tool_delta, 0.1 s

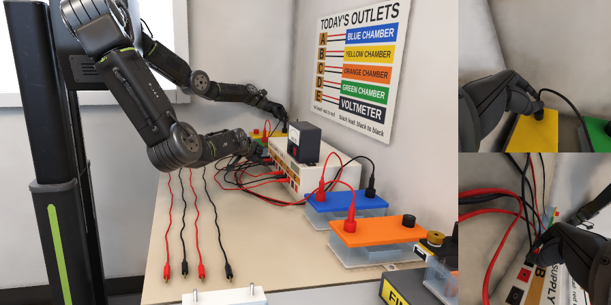R 121 368 1058, 79 59 18, -23 0 97, 0, tips 14 32 104, 13 52 106, 5 37 57, -8 34 51, -18 34 46. L 249 291 1424, 49 77 -42, -74 11 -66, 1, tips 15 -31 104, 13 -50 105, 6 -38 52, -9 -36 47, -18 -35 43. Base. Camera 410, 0 30 95, 100 0 0

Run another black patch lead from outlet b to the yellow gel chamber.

R500500500500500500507t500494500i500505499m500500501r500500500l500500500 L500500500500500500504t500504500i499497500m500500500r500500500l500500500 B500500500
